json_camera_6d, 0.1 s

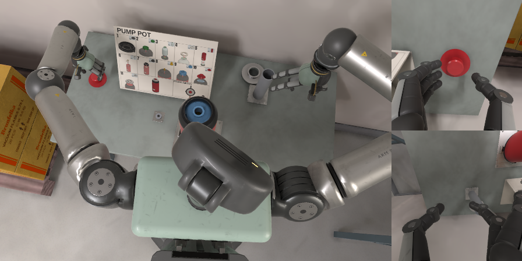R 364 -140 980, 0 30 95, -98 -18 6, 49, tips 0 -34 145, 23 102 129, 0 32 147, -23 103 129. L -468 -262 1290, 0 28 96, -98 -17 5, 59, tips 0 39 145, 23 -37 147, 0 -37 147, -23 -37 147. Base. Camera 1225, 0 -30 -95
{"right": {"position": [0.364, -0.140, 0.980], "rotation": [-0.191, 0.937, -0.293, -0.982, -0.182, 0.059], "gripper": 0.049, "thumb": [0.000, -0.034, 0.145], "index": [0.023, 0.102, 0.129], "middle": [0.000, 0.032, 0.147], "ring": [-0.023, 0.103, 0.129]}, "left": {"position": [-0.468, -0.262, 1.290], "rotation": [-0.179, 0.944, -0.279, -0.984, -0.172, 0.050], "gripper": 0.059, "thumb": [0.000, 0.039, 0.145], "index": [0.023, -0.037, 0.147], "middle": [0.000, -0.037, 0.147], "ring": [-0.023, -0.037, 0.147]}, "base": [0.000, 0.000, 0.000]}

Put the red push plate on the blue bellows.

{"right": {"position": [0.364, -0.140, 0.980], "rotation": [-0.191, 0.937, -0.292, -0.982, -0.181, 0.060], "gripper": 0.049, "thumb": [0.000, -0.035, 0.145], "index": [0.023, 0.102, 0.129], "middle": [0.000, 0.032, 0.146], "ring": [-0.023, 0.103, 0.129]}, "left": {"position": [-0.465, -0.258, 1.302], "rotation": [-0.179, 0.944, -0.277, -0.984, -0.167, 0.066], "gripper": 0.059, "thumb": [0.000, 0.039, 0.145], "index": [0.023, -0.037, 0.146], "middle": [0.000, -0.038, 0.147], "ring": [-0.023, -0.037, 0.146]}, "base": [0.000, 0.000, 0.000]}
